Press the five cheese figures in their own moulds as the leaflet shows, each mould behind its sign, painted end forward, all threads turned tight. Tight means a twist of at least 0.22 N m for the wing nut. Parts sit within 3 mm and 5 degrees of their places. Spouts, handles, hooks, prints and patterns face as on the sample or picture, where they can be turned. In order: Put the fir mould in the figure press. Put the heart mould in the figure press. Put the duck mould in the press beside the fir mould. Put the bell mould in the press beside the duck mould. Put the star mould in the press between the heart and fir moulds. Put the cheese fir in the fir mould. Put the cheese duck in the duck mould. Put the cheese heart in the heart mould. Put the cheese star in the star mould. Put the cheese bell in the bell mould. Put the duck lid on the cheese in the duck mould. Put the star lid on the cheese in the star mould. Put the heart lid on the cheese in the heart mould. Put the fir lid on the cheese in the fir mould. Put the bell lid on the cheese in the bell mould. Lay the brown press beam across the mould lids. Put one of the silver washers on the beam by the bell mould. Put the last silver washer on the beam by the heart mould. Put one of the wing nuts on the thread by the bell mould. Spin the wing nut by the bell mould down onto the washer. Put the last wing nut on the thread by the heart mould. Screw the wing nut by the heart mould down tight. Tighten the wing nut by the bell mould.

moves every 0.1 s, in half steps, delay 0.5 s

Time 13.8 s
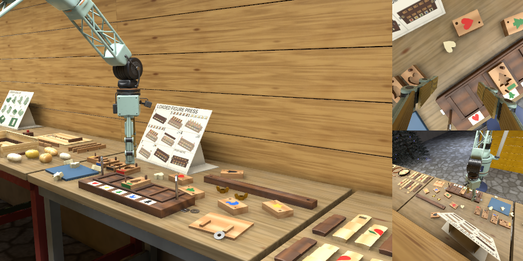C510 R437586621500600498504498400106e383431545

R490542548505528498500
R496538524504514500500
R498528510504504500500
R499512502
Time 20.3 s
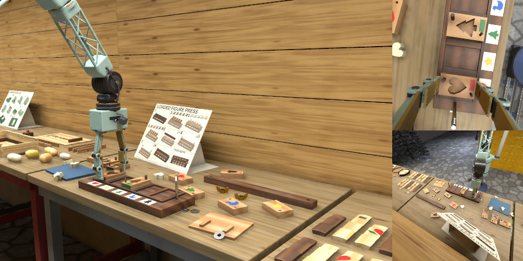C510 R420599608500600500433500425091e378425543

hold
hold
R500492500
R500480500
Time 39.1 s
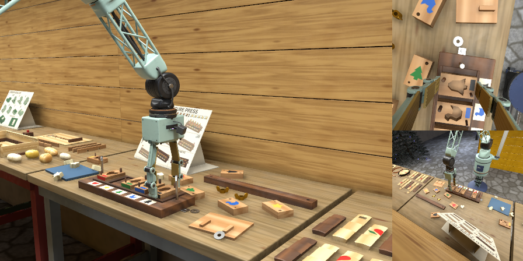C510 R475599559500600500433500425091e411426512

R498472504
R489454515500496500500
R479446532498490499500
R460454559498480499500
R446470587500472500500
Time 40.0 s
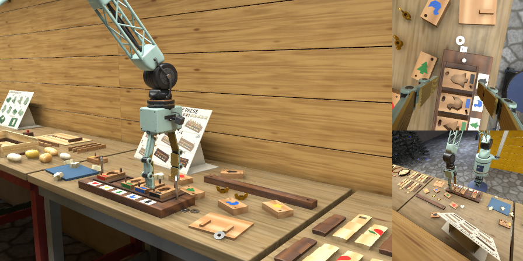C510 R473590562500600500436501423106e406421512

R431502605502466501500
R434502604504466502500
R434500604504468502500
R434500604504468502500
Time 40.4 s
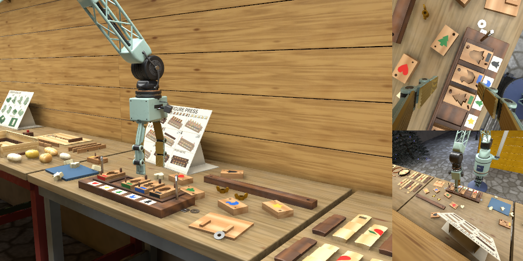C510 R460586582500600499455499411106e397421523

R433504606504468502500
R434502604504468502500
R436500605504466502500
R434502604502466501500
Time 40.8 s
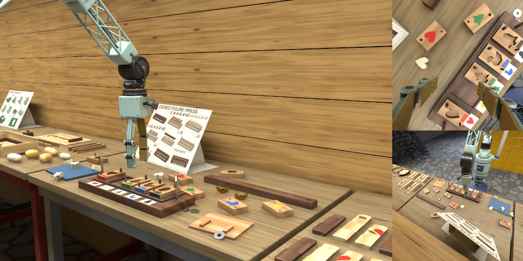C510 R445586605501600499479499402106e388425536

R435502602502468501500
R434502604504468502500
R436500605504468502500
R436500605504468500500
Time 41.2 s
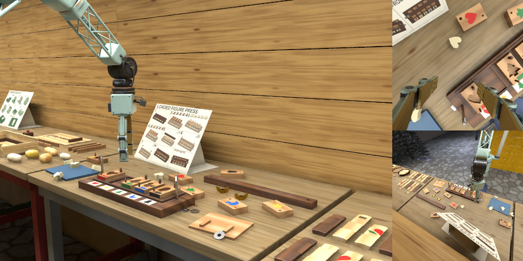C510 R430586628501600499504499400106e379431548

R434502604504468500500
R434502604504468502500
R436504605504468502500
R436508605504468500500
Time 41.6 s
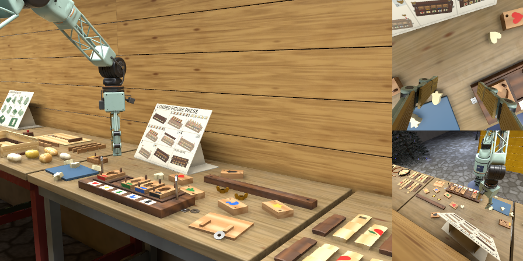C510 R416586651500600498529498404106e370441561

R437518601504468500500
R442530595504470502500
R458544573504478502500
R473550549504486500500
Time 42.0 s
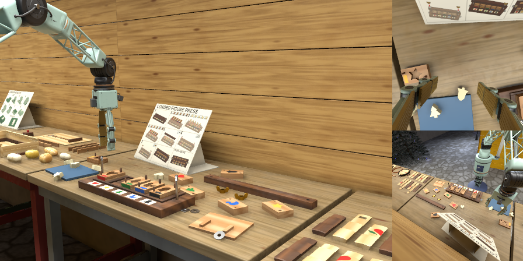C510 R401585673500600498551498414106e362454574

R486542527506492501500
R497530512
R504512502
hold
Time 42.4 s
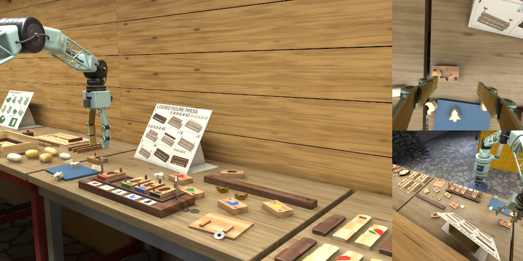C510 R387588695500600498570498429106e354477587

hold
hold
R502510501
R502518501
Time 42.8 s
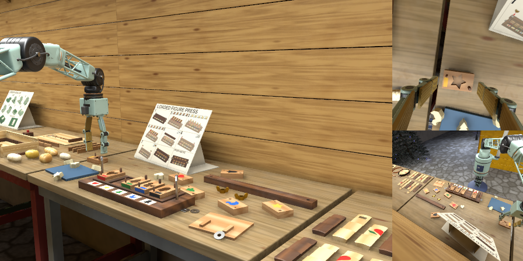C510 R383597702500600499576499435106e352489591

R502530501
R500536500
R500532500
R500520500
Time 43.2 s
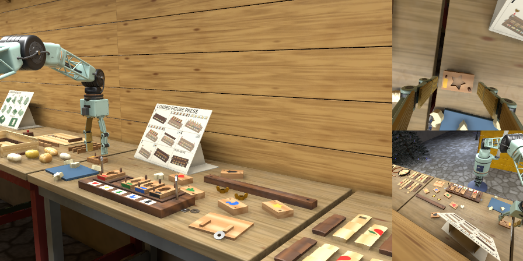C510 R383598702500600500575500434106e352487591

R500506500
hold
hold
hold
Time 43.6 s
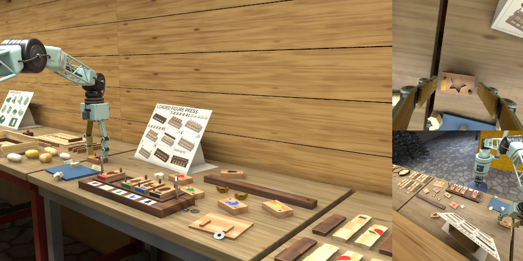C510 R383603702500600500575500434106e352491592

R500500500500500500477
hold
hold
hold
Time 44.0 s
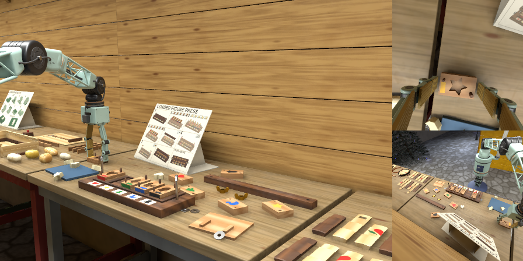C510 R383606702500600500575500434106e353492592

hold
hold
R500494500
R500480500500500500490
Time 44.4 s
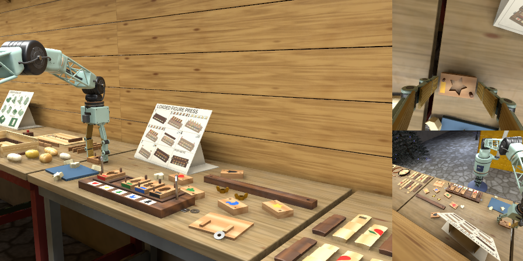C510 R383606702500600500575500434100e352492592

R502454496
R504428491500498500500
R510406478498492499500
R517396462497484501500
R526406442497474501500
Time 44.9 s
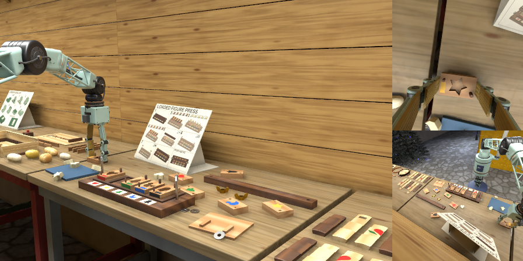C510 R383606702500600500575500434091e352491592

R537428422497468501500
R543454410497464501500
R549474399497458501500
R550488393496456500500
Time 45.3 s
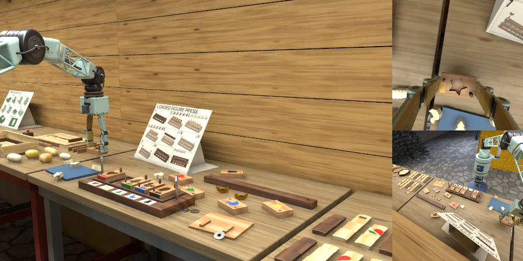C510 R384592700501600501577500436091e352480588

R550496393496456500500
R550498393496456500500
R551498391496456500500
R553498392496456500500
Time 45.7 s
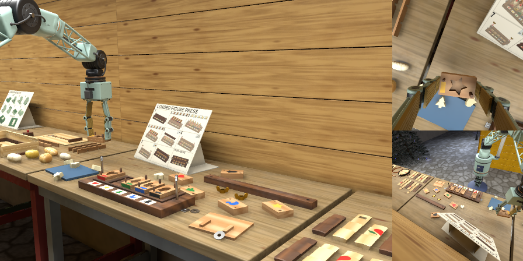C510 R392576684501600502590500456091e356455576

R552498394496456500500
R551500396494456499500
R550500393495456498500
R551500391496456498500
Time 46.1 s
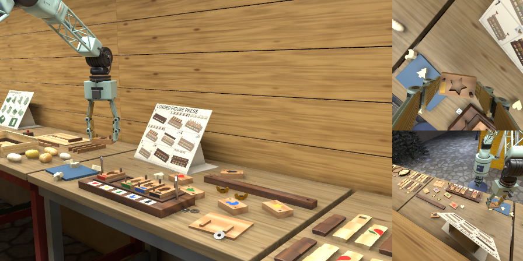C510 R402574661500600502599500489091e361437562

R550500393496456500500
R551508396496456500500
R550522398496458500500
R546536407496462498500
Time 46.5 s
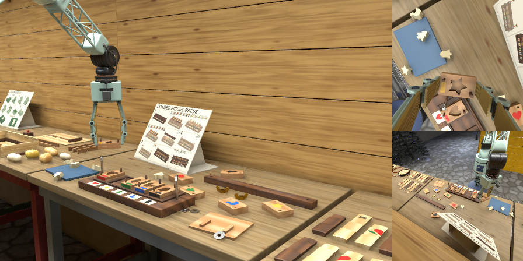C510 R414574638500600502597500523091e368425549

R537552427496470498500
R525562450496478498500
R515562472496488498500
R506548487498494499500
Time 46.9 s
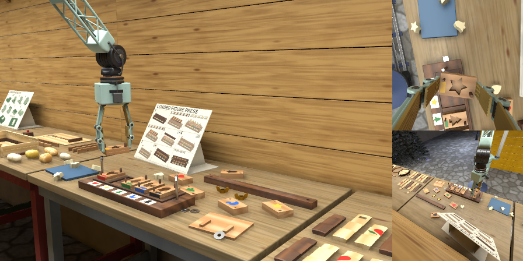C510 R424575614500600501584499554091e374417536

R502532496
R500518500
hold
hold
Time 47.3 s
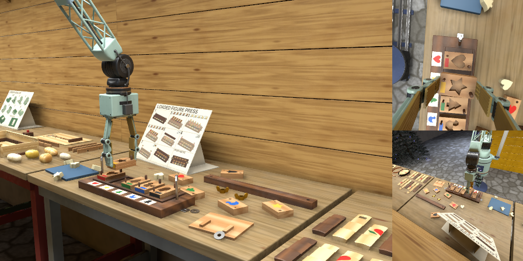C510 R433586598499600501569500573091e382417531

hold
R500506500
R500512500
R500514500
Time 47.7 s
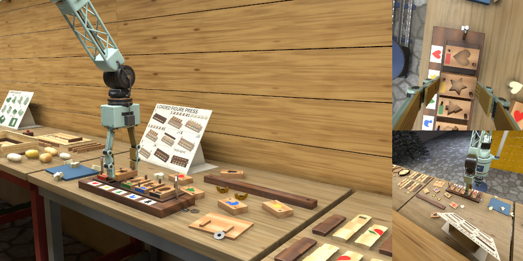C510 R433593596500600500567500575091e385421534

R500514500
R500512500
R500510500
R500508500
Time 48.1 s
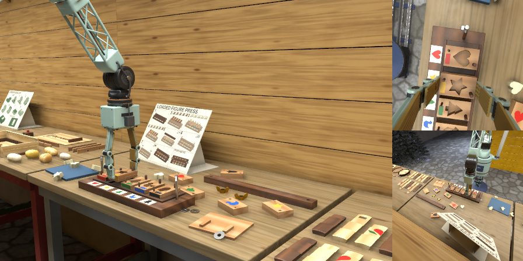C510 R433594596500600500567500574091e385421534

R500508500
hold
hold
hold
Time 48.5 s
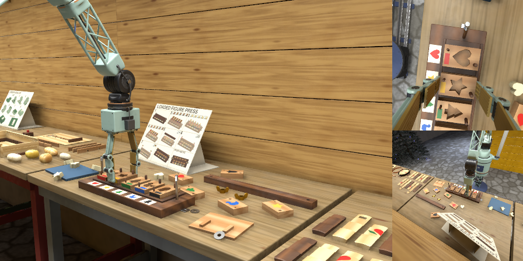C510 R433597596500600500567500574091e386423535

R500502500500500500510
R500502500500500500509
hold
hold
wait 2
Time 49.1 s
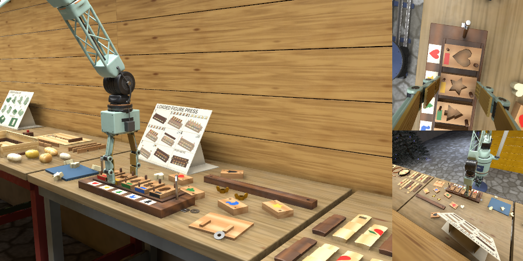C510 R433599596500600500567500574091e386424536

R500492500
R500480500
R497458503500498500500
R491436511500494500500
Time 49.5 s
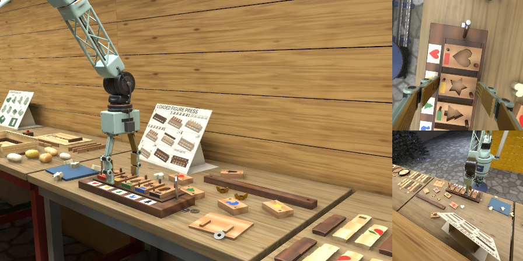C510 R433599596500600500567500574100e386424536

R472428529500486500500
R448436553500474500500
R431456572498464499500
R422476581498458499500
R419490584499456502500
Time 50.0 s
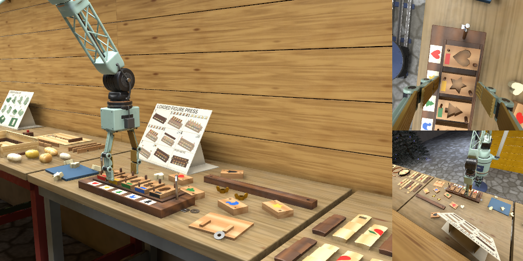C510 R433594596500600500566500575100e385421534

R418500586499456502500
R418500586501456503500
R418502586502456501500
R420502585502456501500
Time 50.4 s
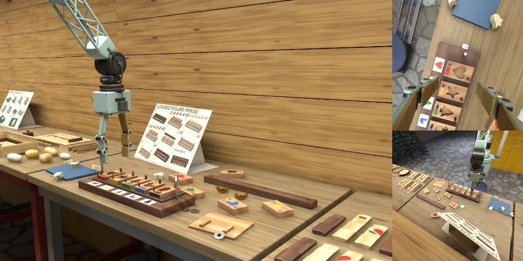C510 R423581606501600500552499586100e374415535

R418502586504456502500
R419502584503458503500
R419502584503458503500
R420506585504456502500
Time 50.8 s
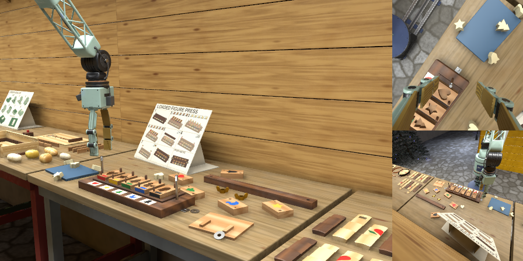C510 R405579625501600499521501598100e364419545

R423510579502458501500
R431512572504464502500
R445518559504472502500
R463520538504480502500
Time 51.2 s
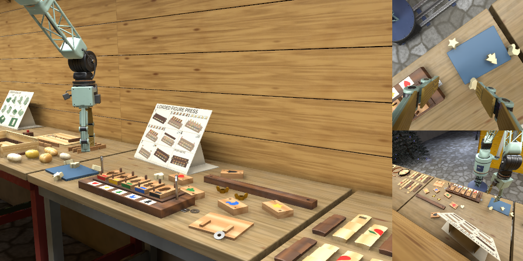C510 R388579643501600499488501599100e354425555

R480522520504490502500
R494516508504496502500
hold
hold
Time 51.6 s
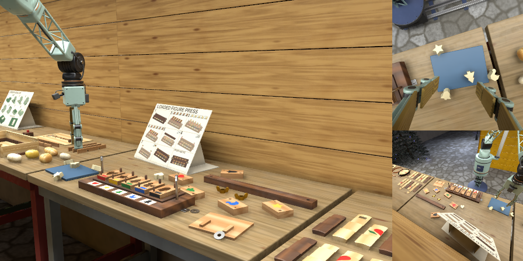C510 R371581661501600498458502591100e344433565

R501500498
hold
R500504500500502500460
R500508500497504501460
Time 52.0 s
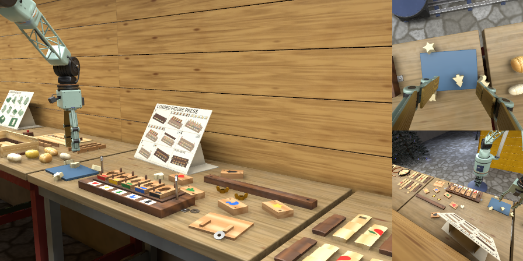C510 R365584667501600499449501586100e341438570

R501516503496506500460
R502528505491510500460
R502536505489514500469
R504544506487516499500
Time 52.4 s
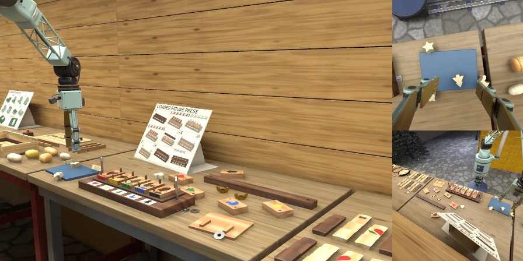C510 R366585667500600500449500586100e342438569

R505542504490516498500
R503536503492514499500
R502528501496508498500
R500528500498502499500
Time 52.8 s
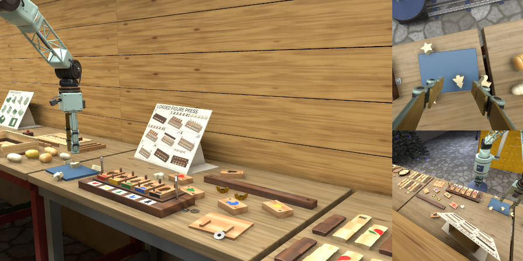C510 R366588667500600496453503588070e342442572

R499524497
R501518498
R501508498
hold
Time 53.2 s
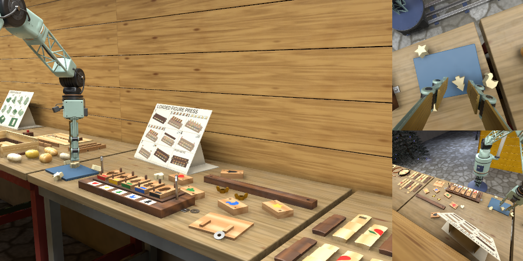C510 R367597668500599488464511593053e343453579

hold
R500500500500500500483
hold
hold
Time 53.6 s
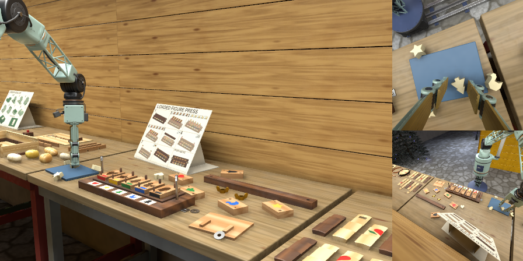C510 R367602668500599487465512593053e343457581

hold
R500498500
R499486502
R500468500
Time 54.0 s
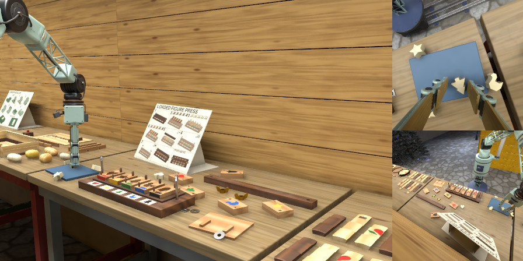C510 R367602668500599487465512593050e343457581

R504440495
R513416486
R529404469502502501500
R546408451502502501500
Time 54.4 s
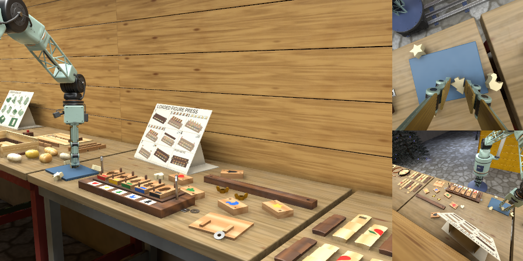C510 R367602668500599487465512593039e343457581

R563430432502502501500
R575454420500502500500
R584478410500504500500
R585492409502504501500
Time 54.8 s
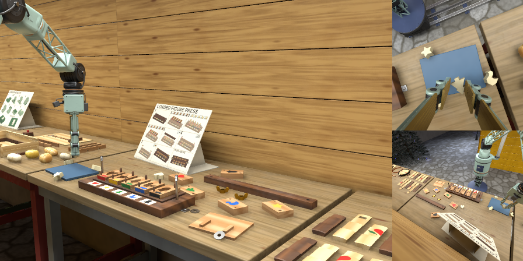C510 R368587666500599488465511593039e343449576

R585500409
R585500409501502498500
R585500409501504498500
R585498409501504498500
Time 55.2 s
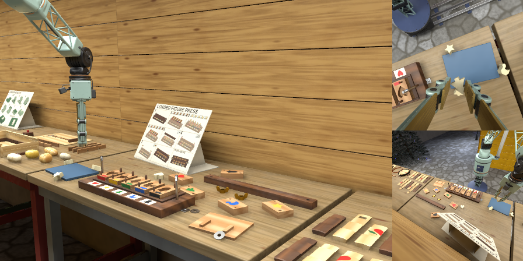C510 R383574650500600491467508594039e349432563

R586500409501502498500
R585500409501502498500
R585498409501504498500
R585500409501504498500
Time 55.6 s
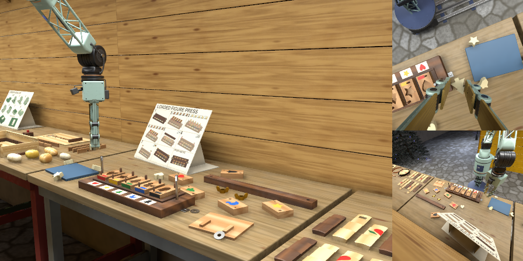C510 R401574631499600494469505595039e360422550

R585504409501502498500
R583510412501502498500
R574522422
R562532434499502497500
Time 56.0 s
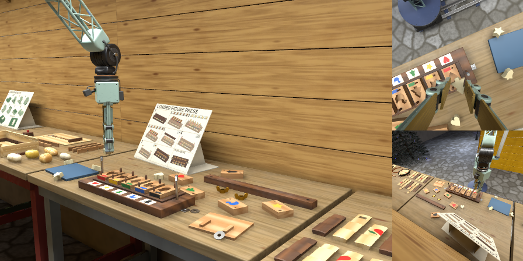C510 R420574611499600497471502596039e370415537

R543542453499502497500
R526544470499502497500
R512538488
R503524497
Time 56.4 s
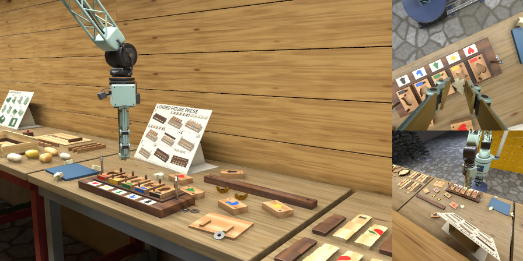C510 R438575591499600500473500596039e381412525

R500510500
hold
hold
hold
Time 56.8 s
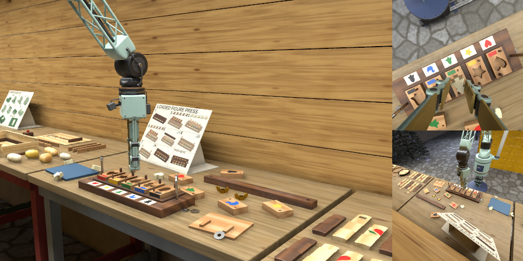C510 R447584582499600501474499597039e389415521

hold
R500508500504502500500
R500518500507502499500
R501524498510502498500
R501524498508502497500
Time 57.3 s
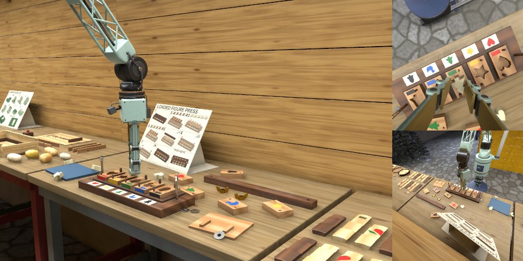C510 R447586582500600500474500597039e390416523

R501520498505502498500
R500518500
R500516500
R499516502
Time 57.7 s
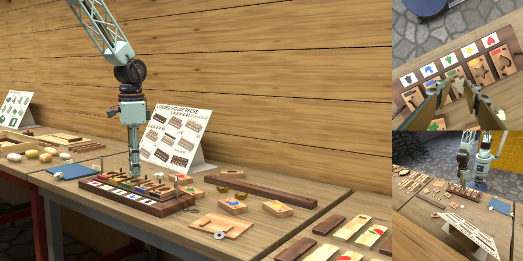C510 R447589582501600503475497597039e391416523

R497512501
hold
hold
R498498499
